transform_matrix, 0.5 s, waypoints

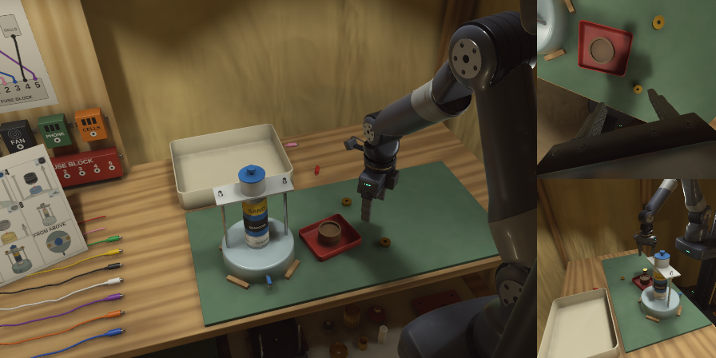R 477 85 958, 0 0 -100, 68 -73 0, 75. Base. Camera -299 498 1761, 75 -16 -64, -24 -97 -5
matrix: 0.729 0.684 0.004 0.477 0.684 -0.729 0.003 0.085 0.005 0.000 -1.000 0.958; gripper: 0.075
base: 0.000 0.000 0.000

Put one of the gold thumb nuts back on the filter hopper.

matrix: 0.927 0.374 -0.001 0.471 0.374 -0.927 -0.002 0.044 -0.002 0.001 -1.000 0.869
